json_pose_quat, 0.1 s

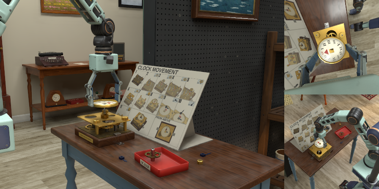R 486 185 145, 0 0 -100, -100 -8 0, 107. Base. Camera -32 -847 395, 55 81 -19, 83 -56 1
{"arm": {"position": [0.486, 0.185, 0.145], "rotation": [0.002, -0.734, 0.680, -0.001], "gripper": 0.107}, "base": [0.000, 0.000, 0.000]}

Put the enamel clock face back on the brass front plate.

{"arm": {"position": [0.485, 0.185, 0.143], "rotation": [0.002, -0.731, 0.683, -0.001], "gripper": 0.102}}
